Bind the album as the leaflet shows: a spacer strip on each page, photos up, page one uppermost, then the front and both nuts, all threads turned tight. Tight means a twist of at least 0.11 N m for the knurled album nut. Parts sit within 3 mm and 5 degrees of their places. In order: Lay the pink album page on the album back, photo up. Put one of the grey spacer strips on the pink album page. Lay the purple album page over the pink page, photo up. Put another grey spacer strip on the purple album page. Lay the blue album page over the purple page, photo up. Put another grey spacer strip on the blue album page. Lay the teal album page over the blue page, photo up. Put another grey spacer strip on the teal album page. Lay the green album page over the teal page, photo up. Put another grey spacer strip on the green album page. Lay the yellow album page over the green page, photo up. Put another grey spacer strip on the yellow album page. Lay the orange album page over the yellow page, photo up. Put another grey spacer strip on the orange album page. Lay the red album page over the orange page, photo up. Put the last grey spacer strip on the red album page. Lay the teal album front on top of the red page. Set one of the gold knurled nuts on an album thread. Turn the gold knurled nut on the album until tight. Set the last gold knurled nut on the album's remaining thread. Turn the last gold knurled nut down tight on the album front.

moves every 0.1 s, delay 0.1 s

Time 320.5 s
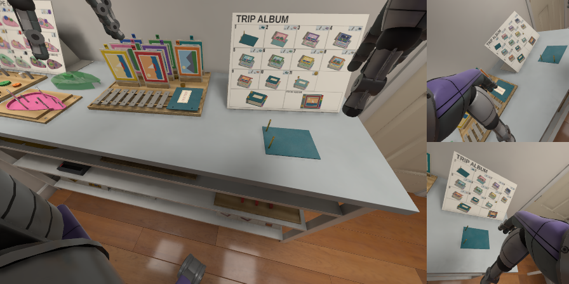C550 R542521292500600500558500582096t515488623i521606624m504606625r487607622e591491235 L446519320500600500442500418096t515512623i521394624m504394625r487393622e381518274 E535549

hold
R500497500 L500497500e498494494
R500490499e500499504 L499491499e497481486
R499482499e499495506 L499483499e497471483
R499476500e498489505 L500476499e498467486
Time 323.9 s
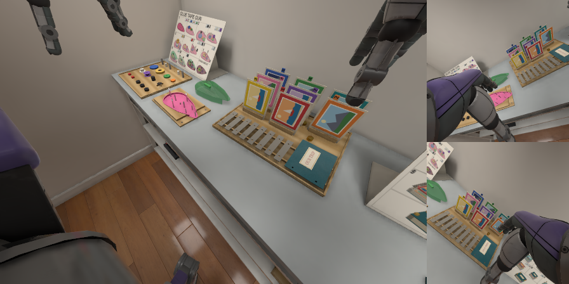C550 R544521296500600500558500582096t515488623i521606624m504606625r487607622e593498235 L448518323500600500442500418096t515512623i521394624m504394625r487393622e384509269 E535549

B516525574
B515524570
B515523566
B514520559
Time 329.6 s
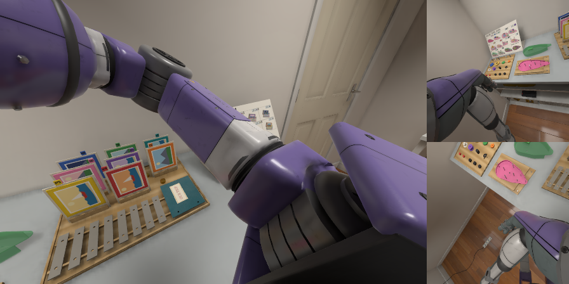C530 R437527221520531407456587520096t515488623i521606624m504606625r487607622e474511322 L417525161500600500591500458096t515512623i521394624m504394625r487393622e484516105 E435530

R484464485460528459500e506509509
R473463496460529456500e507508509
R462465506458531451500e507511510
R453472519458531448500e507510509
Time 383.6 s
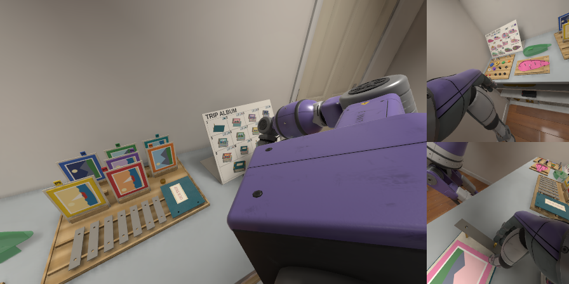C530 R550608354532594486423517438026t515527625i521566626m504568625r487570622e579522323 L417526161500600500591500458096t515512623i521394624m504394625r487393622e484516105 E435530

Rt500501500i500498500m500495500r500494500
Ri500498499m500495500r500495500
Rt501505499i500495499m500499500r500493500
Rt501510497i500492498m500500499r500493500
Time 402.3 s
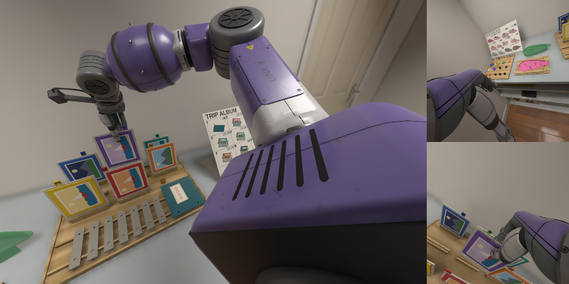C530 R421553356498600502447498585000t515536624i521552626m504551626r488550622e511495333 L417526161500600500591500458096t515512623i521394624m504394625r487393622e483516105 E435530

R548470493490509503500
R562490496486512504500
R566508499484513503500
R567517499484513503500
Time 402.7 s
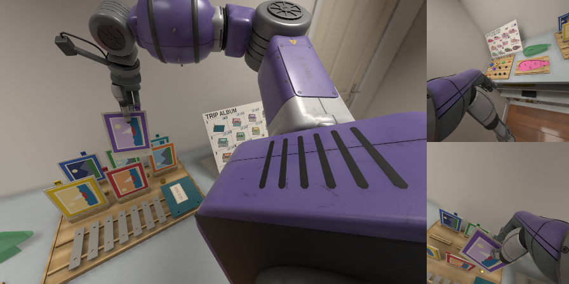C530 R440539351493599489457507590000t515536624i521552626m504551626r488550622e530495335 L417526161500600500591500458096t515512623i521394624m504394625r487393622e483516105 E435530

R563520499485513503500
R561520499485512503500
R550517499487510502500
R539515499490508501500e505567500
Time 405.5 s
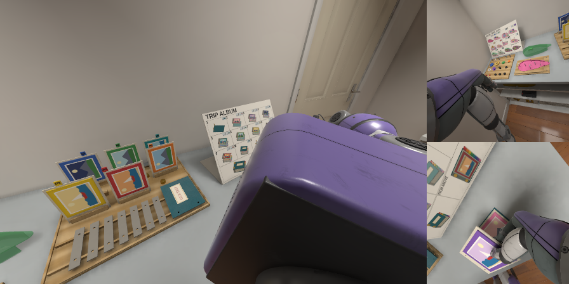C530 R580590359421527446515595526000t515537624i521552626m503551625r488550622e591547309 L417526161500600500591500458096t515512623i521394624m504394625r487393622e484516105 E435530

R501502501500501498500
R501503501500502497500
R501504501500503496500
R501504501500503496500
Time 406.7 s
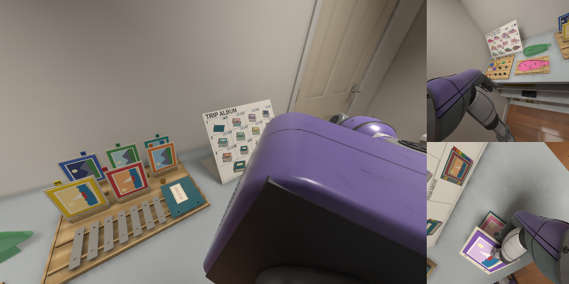C530 R581595360420532449521594526000t515537624i521552626m503551625r488550622e592548307 L417526161500600500591500458096t515512623i521394624m504394625r487393622e484516105 E435530

hold
hold
hold
R499500501496500497500t500509497i499494498m500498499r500499500
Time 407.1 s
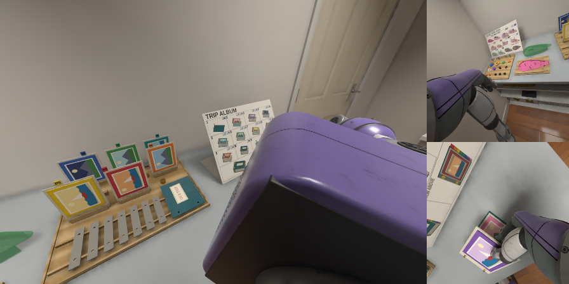C530 R581596360420532449521594526000t515537624i521552626m503551625r488550622e592548307 L417526161500600500591500458096t515512623i521394624m504394625r487393622e484516105 E435530

R499501501493500494500t500501500i500499500m500499500r500499500
R498501501497500491500t500499500i500501500m500501500r500501500
R498500499503500490500t500498500i500501500m500502500r500502500
R499499498508500488500t500498500i500503500m500503500r500503500
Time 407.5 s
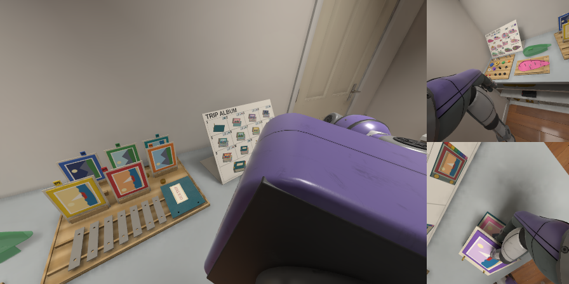C530 R580597360424537447531593521003t515535625i521552626m503552626r488551622e591547308 L417526161500600500591500458096t515512623i521394624m504394625r487393622e484516105 E435530

R499500498510500486500t500498499i501508501m500503500r500503500
R497504498511500484500t500493499i500516499m500510500r500511500
R497509499512500483500t500488500i500522498m500513500r500516500e510504476
R498512499512500483500t500485500i500518497m500516499r500518500e508511477
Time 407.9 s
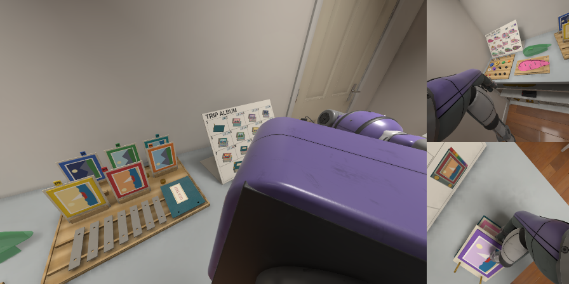C530 R580599359435561454550579535016t515529624i521560627m503560625r488559622e597543299 L417526161500600500591500458096t515512623i521394624m504394625r487393622e484516105 E435530

R499513499512500484500t500491500i500510499m501512500r500512500e504516481
R502513502512500484500t500497500i500503501r500507500e504510482
R506512505512500483500e503503487
R511510507510500484500m500501500e502500492
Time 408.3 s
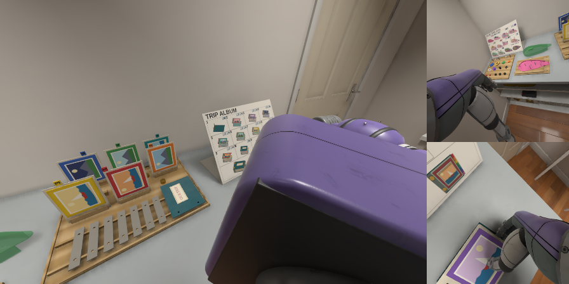C530 R581605360453582468567557547041t515519624i521575625m504574625r488575622e599548290 L417525161500600500591500458096t515512623i521394624m504394625r487393622e484516105 E435530

R513507508510500485500e501504493
R512503508510500486500e500511492
R510498507509500487500
R508490505508500488500
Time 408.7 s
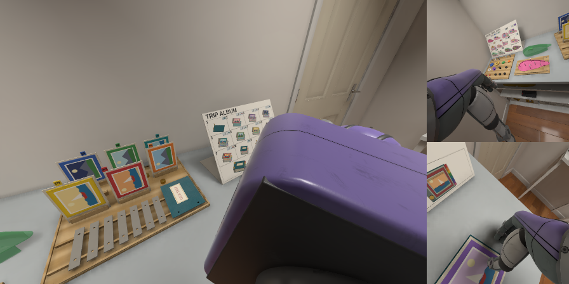C530 R587608364473594481577533554041t515519624i521575626m504574625r488575622e600550286 L417526161500600500591500458096t515512623i521394624m504394625r487393622e484516105 E435530

R505485504507500490500
R502488502504500494500
hold
hold
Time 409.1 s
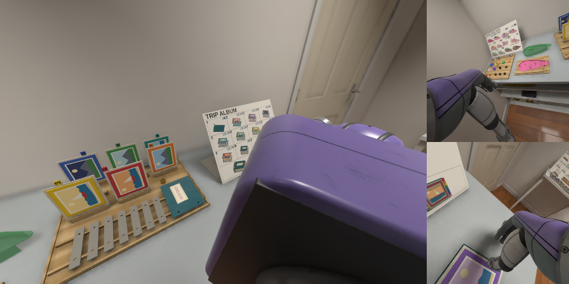C530 R589603366485598489580519556041t515519624i521575626m504574625r488575622e601548285 L417526161500600500591500458096t515512623i521394624m504394625r487393622e484516105 E435530

hold
R500489500e499504501
R500476500e499506500
R500465500
R500460500
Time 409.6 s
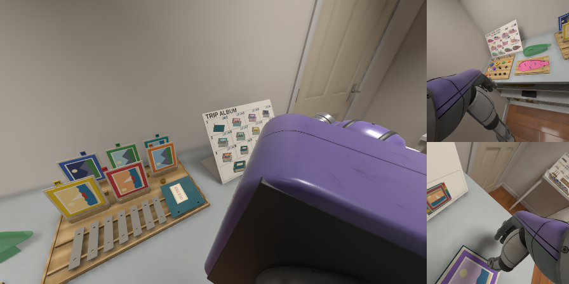C530 R589598366485598489580519556041t515519624i521575626m504574625r488575622e600550285 L417525161500600500591500458096t515512623i521394624m504394625r487393622e484516105 E435530

R500467500
R500477500
R500488500
hold
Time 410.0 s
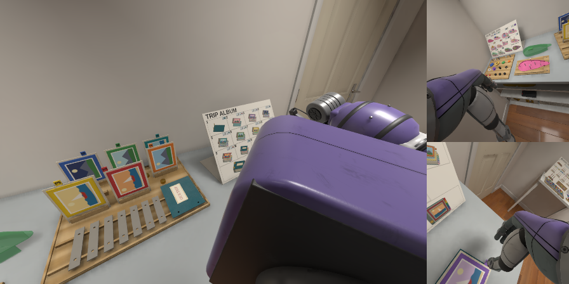C530 R589584366485598489580519556041t515519624i521575626m504574625r488575622e601545286 L417526161500600500591500458096t515512623i521394624m504394625r487393622e484516105 E435530

hold
hold
Re501492499
Re502480498
Re502470497
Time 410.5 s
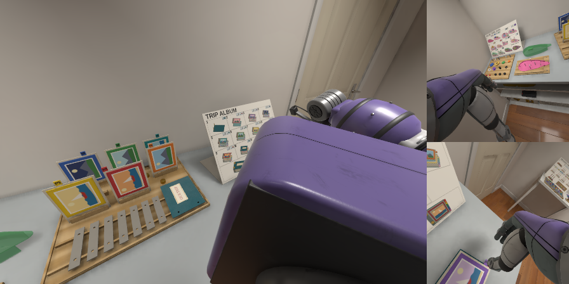C530 R589583366485598489580519556041t515519624i521575626m504574625r488575622e601543286 L417525161500600500591500458096t515512623i521394624m504394625r487393622e484516105 E435530

Re501467497
Re500470497
Re499480499
hold
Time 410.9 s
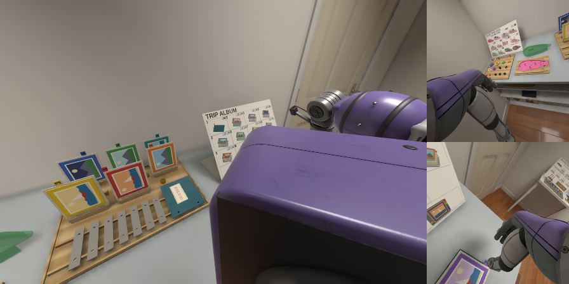C530 R589583366485598489580519556041t515519624i521575626m504574625r488575622e601530285 L417526161500600500591500458096t515512623i521394624m504394625r487393622e484516105 E435530

hold
R498488500501497500500t500502500i500497500m500498500r500497500e501504498
R493477499501493500500t500505500i500494500m500495500r500494500e501509498
R478477498502486500500t500505500i500494500m500495500e501521500
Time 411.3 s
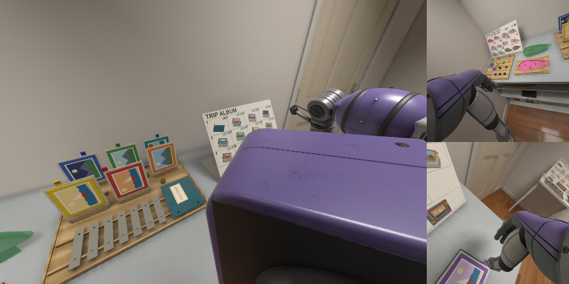C530 R589581366485598489579519558040t515519624i521574626m504574625r488575622e601529285 L417526161500600500591500458096t515512623i521394624m504394625r487393622e484516105 E435530

R462482496503478499500t500504500i500496500m500495500r500496500e500533503
R448489495504472499500t500501500m500499500e497537509
R440495495504469499500t500507499i500495499m500498500e496526511
R436497495504468499500t500501500i500499500m500499500
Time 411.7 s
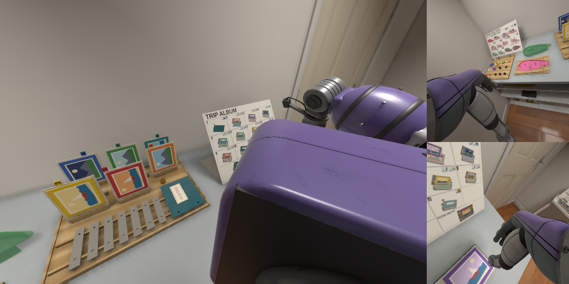C530 R574574364489599490559515580029t515524624i521568626m504568625r488569622e601542286 L417526161500600500591500458096t515512623i521394624m504394625r487393622e484516105 E435530

R436498494504467500500t500506499i500496499m500497499
R435497493504467500500t500499500i500502500m500499500
R435498493504467500500e489514526
R438500494504469500500e487515529
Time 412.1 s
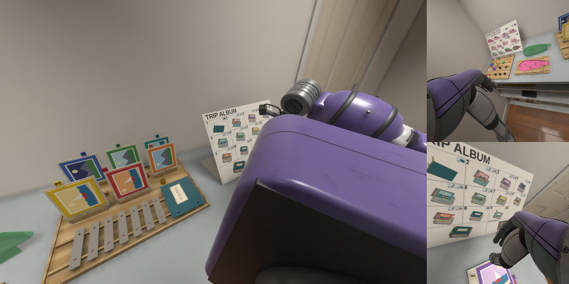C530 R546572362496600493514508599022t515529624i521565625m504566625r488568622e599545293 L416526161500600500591500458096t515512623i521394624m504394625r487393622e484516105 E435530

R448502495503474500500m500501500
R490507499500496500500
R533510504497518501500
R558512505496530502500
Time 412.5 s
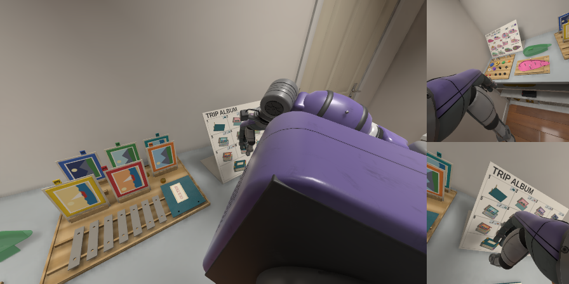C530 R529572360499600496484504599025t515527624i521567625m504567625r488568622e595548301 L417525161500600500591500458096t515512623i521394624m504394625r487393622e484516105 E435530

R561510506496532502500
R562510506495533501500
R562510506495533500500
R564510506495534500500
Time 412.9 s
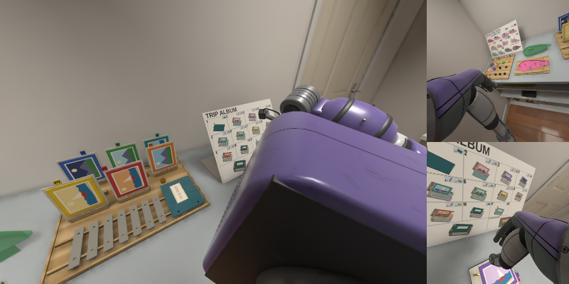C530 R553577362493599491529511595026t515527624i521567625m504568625r488568622e599550290 L417525161500600500591500458096t515512623i521394624m504394625r487393622e483516105 E435530

R561509506496532500500e503496491
R553508505497528500500e502495495
R546507504497524500500e501495499
R533505503497517500500
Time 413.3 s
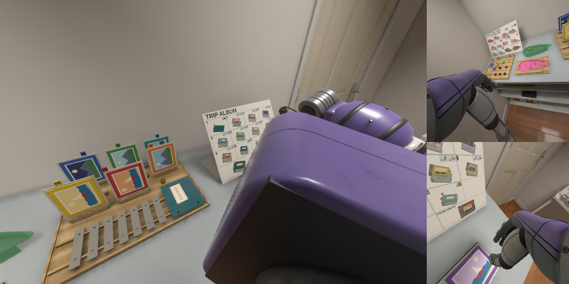C530 R579582365487598489568517571026t515527624i521567625m504568625r488568622e600550286 L417526161500600500591500458096t515512623i521394624m504394625r487393622e484516105 E435530

R520503503499511499500
R510502502500506499500
hold
R500500500
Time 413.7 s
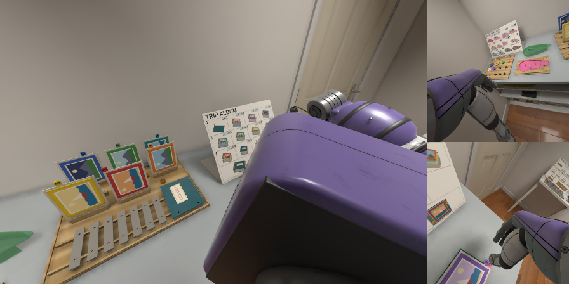C530 R589583366484598489580519556026t515527624i521567625m504568625r488568622e600549287 L417526161500600500591500458096t515512623i521394624m504394625r487393622e484516105 E435530

hold
R499499500500499500500
R492494499500495500500
R483487498501490500500
